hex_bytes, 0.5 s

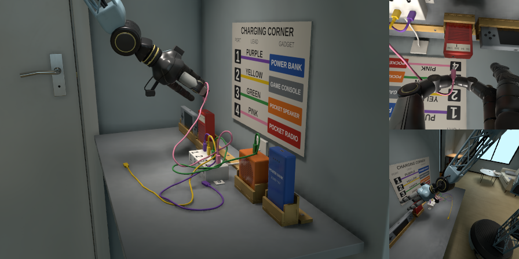R 22 204 1158, 76 61 24, -31 1 95, 3, tips 0 -16 159, 30 91 178, 0 11 162, -30 90 178. Camera 393, -1 27 96, 100 2 0

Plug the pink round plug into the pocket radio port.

8517E28967EB8017EFFFF80080080080081B7EC8008008008008247ED
